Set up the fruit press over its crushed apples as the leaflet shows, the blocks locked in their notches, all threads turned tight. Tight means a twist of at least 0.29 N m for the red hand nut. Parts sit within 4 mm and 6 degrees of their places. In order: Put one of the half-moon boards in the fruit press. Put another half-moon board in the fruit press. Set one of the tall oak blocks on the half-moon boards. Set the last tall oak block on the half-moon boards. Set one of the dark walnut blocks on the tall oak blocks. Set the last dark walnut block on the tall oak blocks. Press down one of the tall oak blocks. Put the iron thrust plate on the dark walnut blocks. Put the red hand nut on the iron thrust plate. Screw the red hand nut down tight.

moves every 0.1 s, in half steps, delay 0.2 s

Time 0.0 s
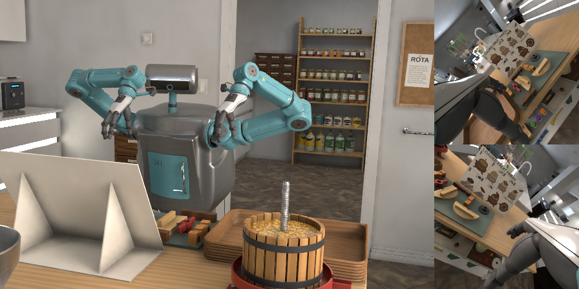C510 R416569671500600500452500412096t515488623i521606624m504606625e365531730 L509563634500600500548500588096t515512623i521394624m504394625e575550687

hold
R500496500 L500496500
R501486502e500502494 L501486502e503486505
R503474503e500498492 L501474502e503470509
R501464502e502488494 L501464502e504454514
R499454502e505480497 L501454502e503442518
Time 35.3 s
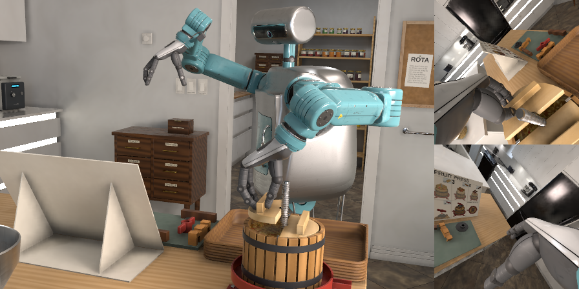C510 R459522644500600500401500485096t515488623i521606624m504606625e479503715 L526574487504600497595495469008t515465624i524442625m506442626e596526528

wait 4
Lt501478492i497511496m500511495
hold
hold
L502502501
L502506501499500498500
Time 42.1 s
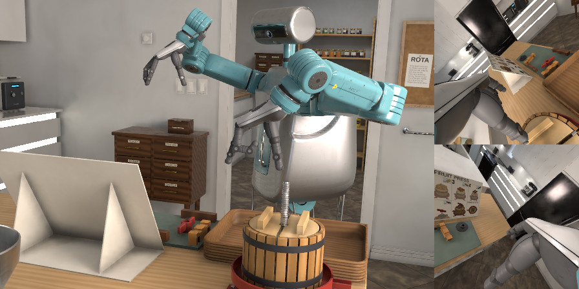C510 R459522644500600500401500485096t515488623i521606624m504606625e479503715 L522554498499600503595502469069t515510624i517395624m506457578e597525528

L491502516t500489501i500507501
L483504535502500499500t500485501i500512501
L475508555t500488500i500512500
L467512569504500499500t500489500i500512500
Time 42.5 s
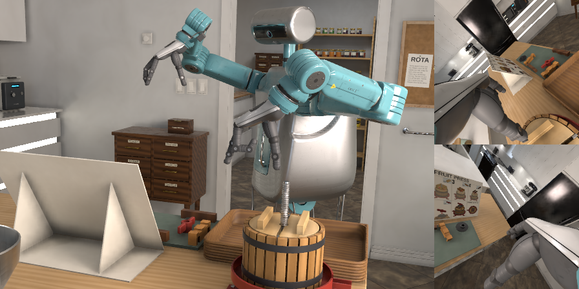C510 R459522644500600500401500485096t515488623i521606624m504606625e479503715 L521555500499600503595502469060t516503625i515401625m506457575e598525528

L461522580505500497500t500488500i500512500
L457532587505500497500t500487500i500513500e500504500
L458544590507500498500t500489500i500512500e498504499
L460552586506500500500t500499500i500502500m500500499e493506496
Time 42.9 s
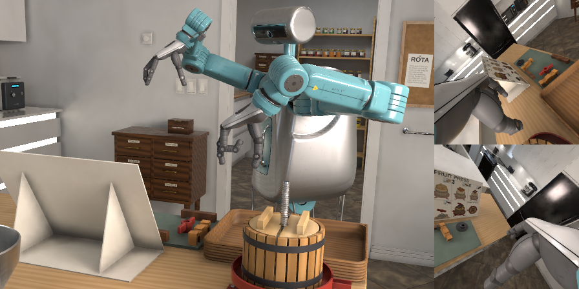C510 R459522644500600500401500485096t515488623i521606624m504606625e479503715 L514558515501600505595500469037t516488625i515417625m506457575e599524529

L461560582506500500500t500493499i500508499m500500498
L462564578506500500500t500499500i500503500m500499500
L464572577507500498500t500497500m500500501
L462572576505500497500t500494499i500507499m500500499
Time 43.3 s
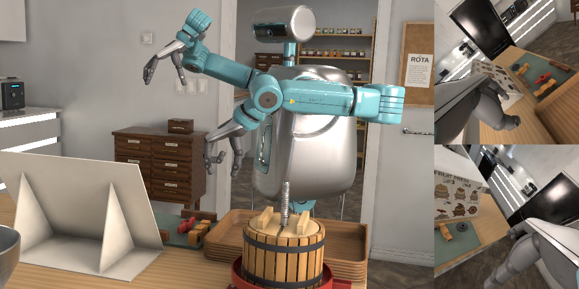C510 R459521644499600500401499485096t515488623i521606624m504606625e480502715 L505570533502600510595501469023t516480624i515427625m506457573e597525528

L465572575505500497500t500499500i499500500m500500501
L465570575507500498500
L469568570m500500501
L471566562504500499500i500499500
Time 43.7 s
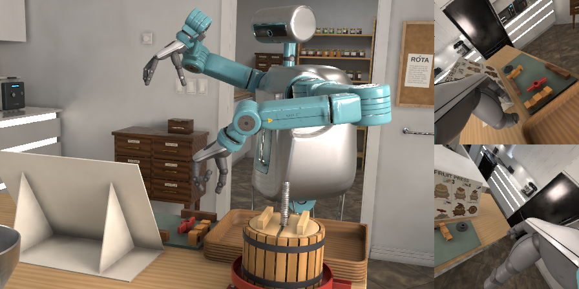C510 R459522644499600500401499485096t515488623i521606624m504606625e479502715 L497585549505599513595500469019t516477624i515430625m506457574e589525525

L477564549
L483562535
L490554520
L495548511
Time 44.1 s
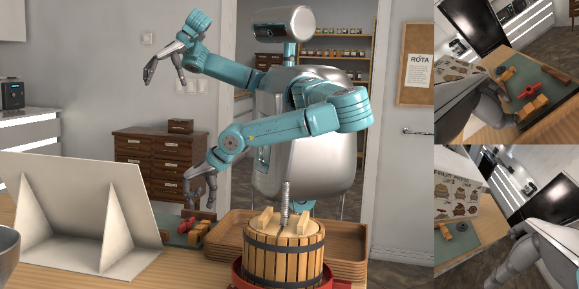C510 R459522644499600500401499485096t515488623i521606624m504606625e479502715 L492598561506598516595500469021t515479624i515428625m506457575e577528523

L498538506
L499528502
L500514500
hold
